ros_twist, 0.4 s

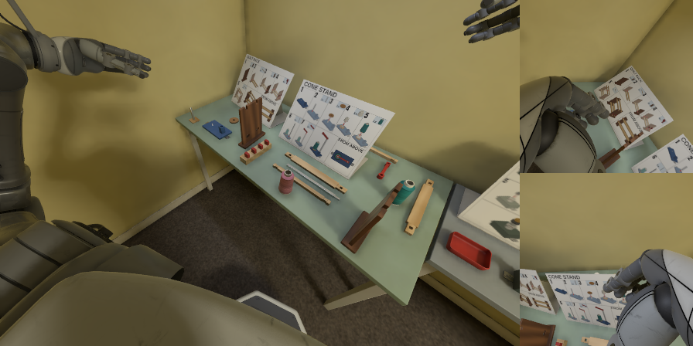R 654 -159 567, 4 82 -58, 86 -32 -40, 96, tips 9 -6 134, 25 106 137, 6 108 135, -11 109 131. L 458 489 456, 58 -70 -42, -71 -69 17, 97, tips 9 5 134, 25 -107 136, 6 -108 135, -11 -109 131. Base. Head 23 49. Camera 126 31 613, 61 26 -75, 39 -92 0

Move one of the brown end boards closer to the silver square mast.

right_twist: {linear: {x: -0.071, y: 0.074, z: -0.033}, angular: {x: -0.32, y: 0.43, z: -0.18}}
right_gripper: {position: 0.068}
right_thumb: {thumb_x: 0.007, thumb_y: 0.033, thumb_z: 0.000}
right_index: {index_x: -0.001, index_y: -0.024, index_z: 0.000}
right_middle: {middle_x: 0.000, middle_y: -0.036, middle_z: 0.000}
right_ring: {ring_x: 0.000, ring_y: -0.036, ring_z: 0.000}
left_twist: {linear: {x: 0.078, y: -0.124, z: -0.167}, angular: {x: 0.30, y: -0.77, z: -0.72}}
left_gripper: {position: 0.066}
left_thumb: {thumb_x: 0.007, thumb_y: -0.032, thumb_z: 0.000}
left_index: {index_x: 0.000, index_y: 0.035, index_z: 0.000}
left_middle: {middle_x: 0.000, middle_y: 0.036, middle_z: 0.000}
left_ring: {ring_x: 0.000, ring_y: 0.036, ring_z: 0.000}
cmd_vel: {linear: {x: 0.000, y: 0.000}, angular: {z: 0.000}}
head: {pan: 0.00, tilt: 0.00}
